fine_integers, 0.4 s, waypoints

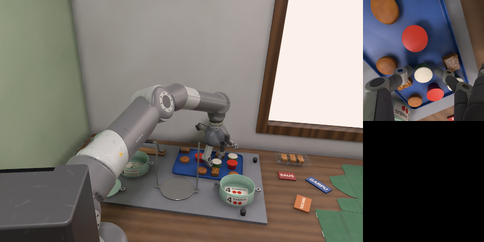R 705 -436 45, 5 -5 -100, 69 -73 7, 49, tips 0 -37 176, 30 125 157, 0 35 178, -30 125 157. Base. Camera -344 -183 777, 89 -9 -45, -9 -100 1
70475,-43626,4463,28597,11374,399,4859,0,-3735,17593,3034,12518,15658,0,3455,17835,-3034,12517,15659,0,0,0

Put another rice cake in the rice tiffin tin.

70485,-43675,4377,28590,11366,413,2606,0,-2511,17594,3034,12463,15704,0,2217,17834,-3034,12462,15704,0,0,-1
